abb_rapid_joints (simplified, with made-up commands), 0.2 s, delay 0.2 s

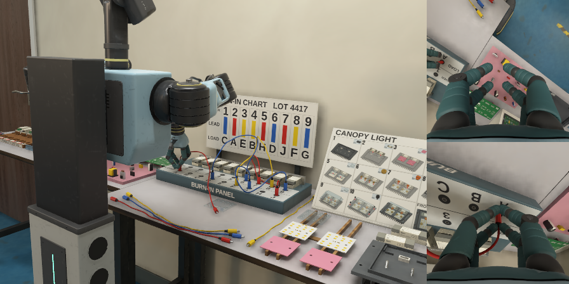R joints 95 -15 -116 63 97 -61 -34, 484 147 81, 20 9 -98, -37 93 1, 0, tips 19 -2 131, 19 7 132, -19 9 132, -19 -7 131. L joints 114 83 -104 114 108 -103 -22, 363 347 235, -17 -12 -98, -57 82 0, 16, tips 19 16 131, 19 -16 131, -19 -16 131, -19 16 131. Torso joints 699. Base. Camera -661 -820 504, 80 56 -22, 58 -81 3
T_ROB_R: MoveAbsJ [95.2,-14.9,-115.6,62.7,96.7,-60.7,-33.9], v10, fine, tool0;
T_ROB_R: g_MoveTo 0.0;
T_ROB_R: Set_thumb [18.6,-1.9,131.4];
T_ROB_R: Set_index [18.6,7.3,132.3];
T_ROB_R: Set_middle [-18.6,9.1,131.6];
T_ROB_R: Set_ring [-18.6,-7.1,131.0];
T_ROB_L: MoveAbsJ [114.0,83.1,-103.7,114.3,108.2,-102.7,-21.7], v10, fine, tool0;
T_ROB_L: g_MoveTo 15.8;
T_ROB_L: Set_thumb [18.6,15.9,131.0];
T_ROB_L: Set_index [18.6,-16.1,131.0];
T_ROB_L: Set_middle [-18.6,-16.0,130.8];
T_ROB_L: Set_ring [-18.6,15.9,130.8];
Set_torso [699.2];
Set_base [0.0,0.0,0.0];

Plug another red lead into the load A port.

T_ROB_R: MoveAbsJ [95.2,-14.8,-115.7,62.8,96.7,-60.8,-33.9], v10, fine, tool0;
T_ROB_R: g_MoveTo 16.2;
T_ROB_R: Set_thumb [18.6,-16.4,131.1];
T_ROB_R: Set_index [18.6,16.4,131.1];
T_ROB_R: Set_middle [-18.6,16.3,130.6];
T_ROB_R: Set_ring [-18.6,-17.8,130.6];
T_ROB_L: MoveAbsJ [114.0,83.2,-103.7,114.4,108.2,-102.7,-21.6], v10, fine, tool0;
T_ROB_L: g_MoveTo 15.7;
T_ROB_L: Set_thumb [18.5,16.2,131.4];
T_ROB_L: Set_index [18.6,-15.7,131.2];
T_ROB_L: Set_middle [-18.6,-16.7,130.8];
T_ROB_L: Set_ring [-18.6,15.8,130.8];
Set_base [-0.1,-0.1,0.0];
